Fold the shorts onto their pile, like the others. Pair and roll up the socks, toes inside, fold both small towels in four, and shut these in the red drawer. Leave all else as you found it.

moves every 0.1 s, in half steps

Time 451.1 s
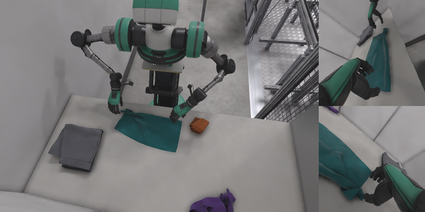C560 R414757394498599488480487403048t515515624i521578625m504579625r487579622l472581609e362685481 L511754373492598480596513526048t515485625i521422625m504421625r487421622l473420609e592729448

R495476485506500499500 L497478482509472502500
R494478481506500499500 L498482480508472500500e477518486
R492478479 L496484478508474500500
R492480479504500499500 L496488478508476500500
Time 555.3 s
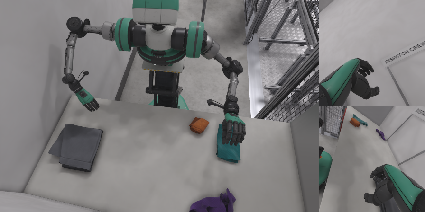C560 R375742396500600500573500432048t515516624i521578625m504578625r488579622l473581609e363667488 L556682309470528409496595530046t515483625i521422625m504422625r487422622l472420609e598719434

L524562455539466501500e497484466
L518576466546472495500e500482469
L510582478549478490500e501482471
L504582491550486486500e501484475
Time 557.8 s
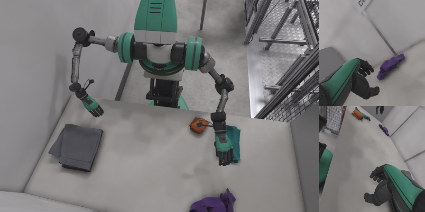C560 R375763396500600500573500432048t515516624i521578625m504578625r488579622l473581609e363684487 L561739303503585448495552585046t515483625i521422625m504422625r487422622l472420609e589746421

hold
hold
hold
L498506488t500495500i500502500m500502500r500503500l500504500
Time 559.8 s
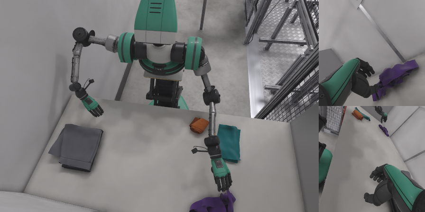C560 R375762396500600499573500432048t515516624i521578625m504578625r488579622l473581609e363684487 L556749272510575434489566574032t515477624i521430625m504430625r487429622l473427609e567749404

hold
Lt500503500i500497500m500497500r500497500l500497500
L501504494t500506500i500494500m500494500r500494500l500494500
L499510486
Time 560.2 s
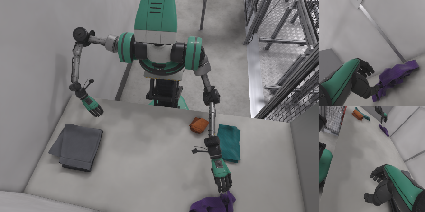C560 R375762396500600499573500432048t515516624i521578625m504578625r488579622l473581609e363684487 L557750272510574434489567574040t515480624i521426625m504426625r487425622l473423609e566749403

L495518476
L494522469
L495524466
L495524466
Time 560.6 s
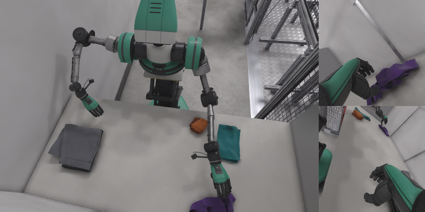C560 R375762396500600499573500432048t515516624i521578625m504578625r488579622l473581609e363684487 L556754265509575434489567574044t515482624i521424625m504424625r487423622l473421609e562747399

L494522471
L495518474
L497514482
L500510488
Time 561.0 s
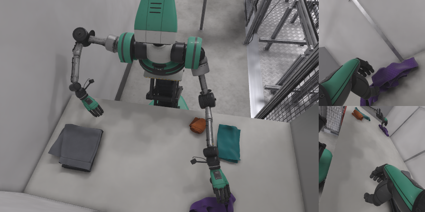C560 R375762396500600499573500432048t515516624i521578625m504578625r488579622l473581609e363684487 L555758260510575434489567574044t515482624i521424625m504424625r487423622l473421609e558744395

L499504494
L500500498
hold
hold
L500502500500498498500
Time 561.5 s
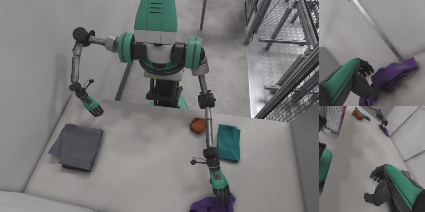C560 R375762396500600499573500432048t515516624i521578625m504578625r488579622l473581609e363684487 L555759260510574434489567574044t515482624i521424625m504424625r487423622l473421609e557744394

L500504500
L500508500
L502510500
L500512500
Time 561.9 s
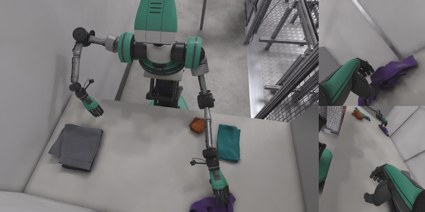C560 R375762396500600499573500432048t515516624i521578625m504578625r488579622l473581609e363684487 L555760260511574434489567573044t515482624i521424625m504424625r487423622l473421609e556744394

L500510500
L500512500
L502512498
L502510498
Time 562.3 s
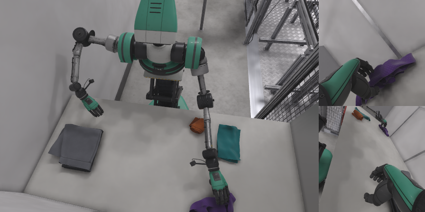C560 R375762396500600499573500432048t515516624i521578625m504578625r488579622l473581609e363684487 L555763259511574434489567573044t515482624i521424625m504424625r487423622l473421609e555744394

L502510498
L501510496
L500506492
L502502489
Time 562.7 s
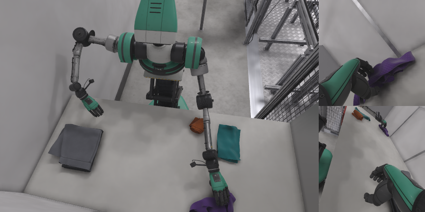C560 R375762396500600499573500432048t515516624i521578625m504578625r488579622l473581609e363684487 L555765258511574434489567573044t515482624i521424625m504424625r487423622l473421609e553743393

L502500489
L502500489
L502500487
L502500487
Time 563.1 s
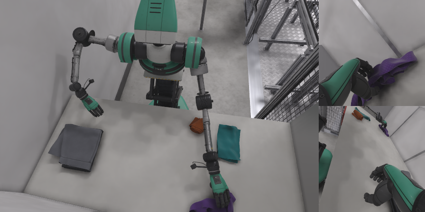C560 R375762396500600499573500432048t515516624i521578625m504578625r488579622l473581609e363684487 L555765255511574434489567573044t515482624i521424625m504424625r487423622l473421609e552741390

L502498489
L502498489
L502496489
L500494492
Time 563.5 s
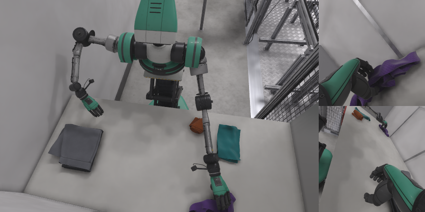C560 R375762396500600499573500432048t515516624i521578625m504578625r488579622l473581609e363684487 L556765253511574434489567573044t515483624i521424625m504424625r487423622l473421609e550737387

L501490496
L502488498
L502490500
L500492500
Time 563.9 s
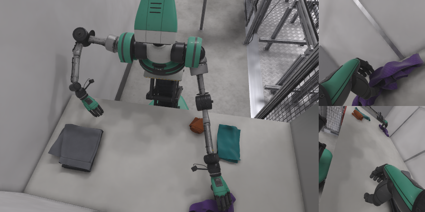C560 R375762396500600499573500432048t515516624i521578625m504578625r488579622l473581609e363684487 L556763253511574434489567573044t515483624i521424625m504424625r487423622l473421609e550736387

hold
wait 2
L502500502t500495500i500505500m500504500r500505500l500505500
Lt500494500l500506500
L502498502i500505500m500505500r500505500l500506500
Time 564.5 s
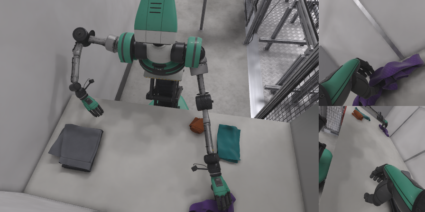C560 R375762396500600499573500432048t515516624i521578625m504578625r488579622l473581609e363684487 L556762253511574434489567573037t515479624i521428625m504427625r487427622l472425609e551736387

L502498502t500496500i500505500m500505500r500506500l500505500
L503498504t500496500i500505500m500504500r500506500l500505500
L503498504i500505500m500505500r500506500l500505500
Lt500496500i500505500m500505500r500506500l500505500
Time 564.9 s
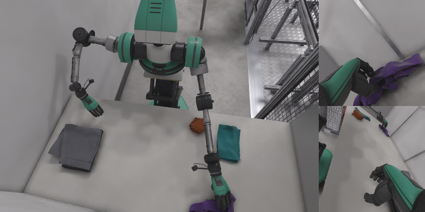C560 R375762396500600499573500432048t515516624i521578625m504578625r488579622l473581609e363684487 L556762253511574434489567573027t515474624i521433625m504432625r487434622l472432609e552737387

L502498502t500496500i500505500m500505500r500506500l500505500
L502498502t500496500i500505500m500505500r500506500l500505500
L502496502t500496500i500506500m500505500r500506500l500505500
L502496502t500496500i500506500m500505500r500506500l500505500
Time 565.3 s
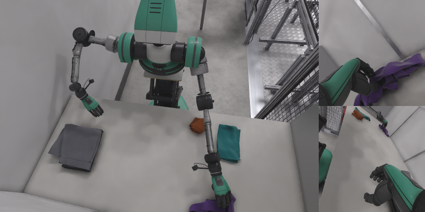C560 R375762396500600499573500432048t515516624i521578625m504578625r488579622l473581609e363684487 L557762253511574434489567573017t515471624i521439626m504438625r487440622l472437609e552737388

L502498502t500495500i500506500m500505500r500506500l500505500
L502498502t500495500i500506500m500505500r500506500l500505500
L502498502t500495500i500506500m500505500r500506500l500505500
Lt500495500i500506499m500505500r500506499l500505500
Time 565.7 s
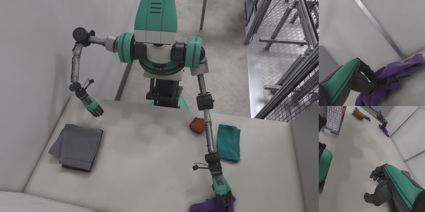C560 R375762396500600499573500432048t515516624i521578625m504578625r488579622l473581609e363684487 L557761254511574434489567573003t515464624i521447626m504445625r487448622l472444609e553738388

Lt500495500i500507498m500505500l500505500
Lt500494500m500505500l501505500
Lt500492500m500506500
Lt500488496i499506498m500504498
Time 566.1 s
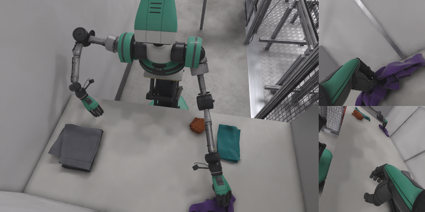C560 R375762396500600499573500432048t515516624i521578625m504578625r488579622l473581609e363684487 L557761254511574434489567573000t515464626i522449626m504449627r487452621l473450609e553738388

Lt502472488i498515494m501509495l500501500
Lt505459478i497523488m501513492
Lt505456476i496524488m501513493
hold
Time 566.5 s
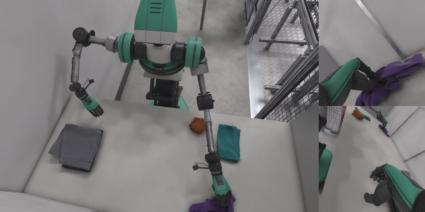C560 R375762396500600499573500432048t515516624i521578625m504578625r488579622l473581609e363684487 L557761254511574434489567573000t515462626i522449626m508450626r487452621l472451609e553738388

hold
hold
L500492502
L501484504
